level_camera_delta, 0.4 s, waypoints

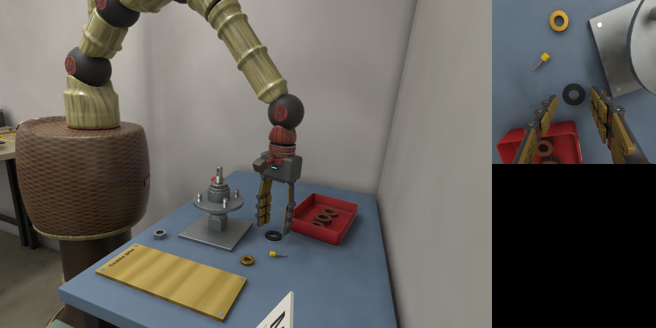R 93 335 636, 0 100 0, -77 0 64, 56. Base. Camera 378, 2 28 96, 100 -6 0

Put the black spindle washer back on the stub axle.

R501522500500500500500 B500500500
